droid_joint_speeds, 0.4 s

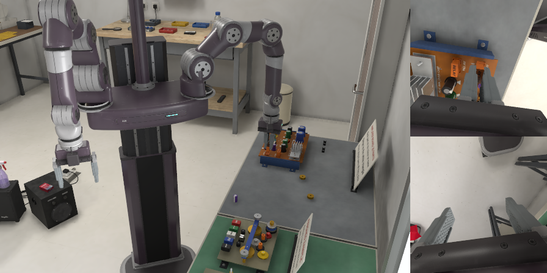R joints 16 18 27 125 0 11 -16, 319 -260 245, 0 0 -100, 0 100 0, 94. L joints 96 48 35 95 2 2 46, 29 508 85, 0 -1 -100, -59 -81 0, 12. Torso joints 915. Base. Camera 1402 -136 938, -85 22 -47, 26 97 -1

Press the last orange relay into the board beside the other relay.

[0.00, 0.00, 0.00, 0.00, 0.00, 0.00, 0.00, 0.00, 0.06, 0.07, -0.03, -0.03, -0.07, 0.00, 0.04, 1.00, 0.000, 0.000, 0.000, 0.000]
